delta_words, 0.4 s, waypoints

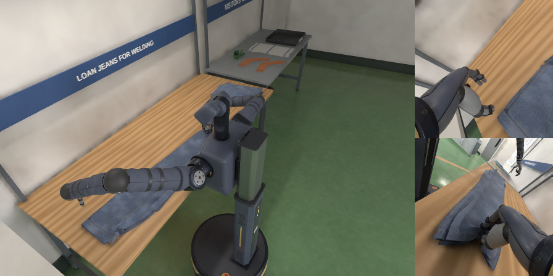R -37 1156 1476, -11 98 -17, -53 -20 -83, 3, tips 14 30 124, 22 48 125, 4 49 126, -12 47 121, -27 49 109. L -680 1031 817, -5 100 7, 61 9 -79, 60, tips 15 -10 124, 24 -84 125, 6 -84 125, -10 -40 66, -21 -39 60. Base. Camera 1184, -3 63 77, 100 4 0

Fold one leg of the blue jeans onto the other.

R left 4 up 29 near 5 tipaway 0 close 3t505539483i497480490m501488494r500500501l500500500 L right 0t500501500i500500500m500500500r500500500l501500499 B500500500
